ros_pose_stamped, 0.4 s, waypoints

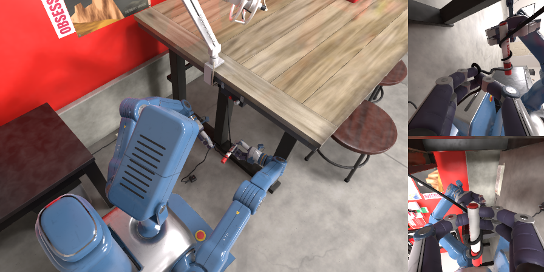R 613 82 396, -20 97 -14, 2 -14 -99, 11, tips 0 -17 131, 12 11 130, -12 10 130. L 551 174 365, 2 -88 -48, -24 -47 85, 0, tips 0 8 145, 12 -5 147, -12 0 146. Camera -26 -311 1491, 43 40 -81, 71 -70 3
right_pose: {position: {x: 0.6127, y: 0.0819, z: 0.3958}, orientation: {x: -0.752, y: -0.072, z: 0.071, w: 0.651}}
right_gripper: {position: 0.0109}
right_thumb: {thumb_x: 0.0000, thumb_y: -0.0175, thumb_z: 0.1308}
right_index: {index_x: 0.0115, index_y: 0.0107, index_z: 0.1299}
right_middle: {middle_x: -0.0115, middle_y: 0.0104, middle_z: 0.1300}
left_pose: {position: {x: 0.5514, y: 0.1739, z: 0.3650}, orientation: {x: 0.855, y: -0.101, z: 0.071, w: 0.503}}
left_gripper: {position: 0.0000}
left_thumb: {thumb_x: 0.0000, thumb_y: 0.0079, thumb_z: 0.1452}
left_index: {index_x: 0.0115, index_y: -0.0049, index_z: 0.1467}
left_middle: {middle_x: -0.0115, middle_y: 0.0001, middle_z: 0.1457}

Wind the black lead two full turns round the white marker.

right_pose: {position: {x: 0.6071, y: 0.0827, z: 0.3941}, orientation: {x: -0.722, y: -0.032, z: 0.111, w: 0.683}}
right_gripper: {position: 0.0000}
right_thumb: {thumb_x: 0.0000, thumb_y: 0.0068, thumb_z: 0.1135}
right_index: {index_x: 0.0115, index_y: -0.0071, index_z: 0.1191}
right_middle: {middle_x: -0.0115, middle_y: -0.0067, middle_z: 0.1197}
left_pose: {position: {x: 0.5555, y: 0.1472, z: 0.3327}, orientation: {x: 0.816, y: -0.095, z: 0.197, w: 0.534}}
left_gripper: {position: 0.0005}
left_thumb: {thumb_x: 0.0000, thumb_y: -0.0306, thumb_z: 0.1158}
left_index: {index_x: 0.0115, index_y: 0.0265, index_z: 0.1259}
left_middle: {middle_x: -0.0115, middle_y: 0.0284, middle_z: 0.1253}
